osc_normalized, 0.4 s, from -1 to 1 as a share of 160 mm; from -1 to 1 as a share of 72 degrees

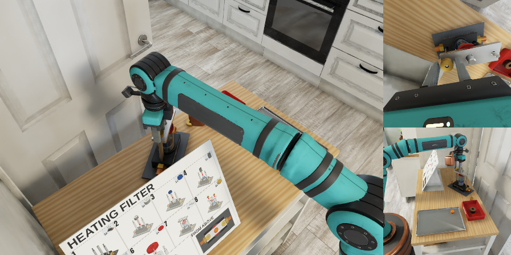R 734 324 188, 0 0 -100, 80 -60 0, 38. Camera 154 507 893, 59 -30 -75, -45 -89 0

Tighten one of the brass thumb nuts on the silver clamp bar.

[0.000, -0.001, 0.004, 0.000, 0.004, 0.651, 0.31]
